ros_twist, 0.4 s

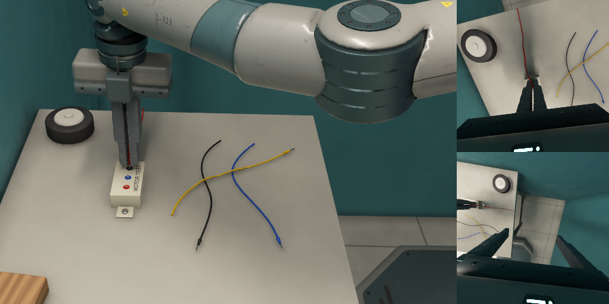R 718 -177 251, 0 0 -100, 0 -100 0, 128. L 759 123 49, 0 0 -100, -100 7 0, 4. Camera 652 846 611, -5 -79 -61, -100 2 5

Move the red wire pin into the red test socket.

right_twist: {linear: {x: 0.000, y: 0.000, z: 0.000}, angular: {x: 0.00, y: 0.00, z: 0.00}}
right_gripper: {position: 0.128}
left_twist: {linear: {x: 0.000, y: 0.000, z: 0.015}, angular: {x: 0.00, y: 0.00, z: 0.00}}
left_gripper: {position: 0.000}
